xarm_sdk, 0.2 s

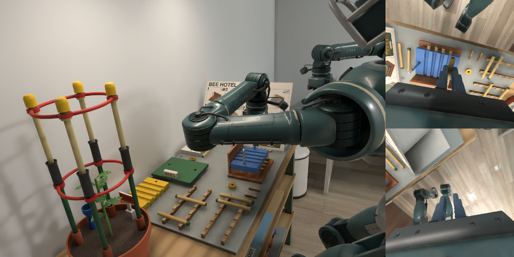R 329 -228 194, 0 1 -100, 3 -100 -1, 18. L 348 142 156, 1 0 -100, -38 93 0, 10. Base. Camera -202 807 566, 75 -54 -37, -61 -78 -11
right.set_servo_cartesian([328.5, -228.1, 193.8, -179.4, 0.2, 1.6])
right.set_gripper_position(135)
left.set_servo_cartesian([347.8, 142.3, 156.1, -179.7, 0.7, -157.9])
left.set_gripper_position(80)
base.move(0.0, 0.0, 0.0)

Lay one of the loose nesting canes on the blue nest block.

left.set_servo_cartesian([348.7, 141.8, 122.1, -179.7, 0.7, -157.8])
left.set_gripper_position(0)
